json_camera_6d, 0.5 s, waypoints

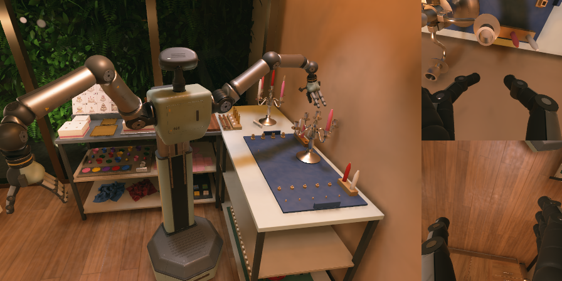R -550 195 790, -1 88 48, 89 -21 40, 126, tips 0 -75 145, 23 74 147, 0 74 147, -23 74 147. L 677 -254 1645, 23 84 49, -21 -45 87, 35, tips 0 27 145, 23 -103 129, 0 -25 146, -23 -99 132. Base. Camera 914, 1 -88 -48
{"right": {"position": [-0.550, 0.195, 0.790], "rotation": [-0.452, -0.432, 0.781, 0.892, -0.213, 0.399], "gripper": 0.126, "thumb": [0.000, -0.075, 0.145], "index": [0.023, 0.074, 0.147], "middle": [0.000, 0.074, 0.147], "ring": [-0.023, 0.074, 0.147]}, "left": {"position": [0.677, -0.254, 1.645], "rotation": [-0.949, 0.307, -0.074, -0.212, -0.447, 0.869], "gripper": 0.035, "thumb": [0.000, 0.027, 0.145], "index": [0.023, -0.103, 0.129], "middle": [0.000, -0.025, 0.146], "ring": [-0.023, -0.099, 0.132]}, "base": [0.000, 0.000, 0.000]}

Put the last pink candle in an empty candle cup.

{"right": {"position": [-0.549, 0.194, 0.790], "rotation": [-0.452, -0.431, 0.781, 0.892, -0.213, 0.399], "gripper": 0.126, "thumb": [0.000, -0.075, 0.145], "index": [0.023, 0.074, 0.147], "middle": [0.000, 0.074, 0.147], "ring": [-0.023, 0.074, 0.147]}, "left": {"position": [0.686, -0.210, 1.753], "rotation": [-0.931, 0.342, -0.125, -0.279, -0.447, 0.850], "gripper": 0.034, "thumb": [0.000, 0.027, 0.145], "index": [0.023, -0.103, 0.129], "middle": [0.000, -0.025, 0.146], "ring": [-0.023, -0.103, 0.128]}, "base": [0.000, 0.000, 0.000]}
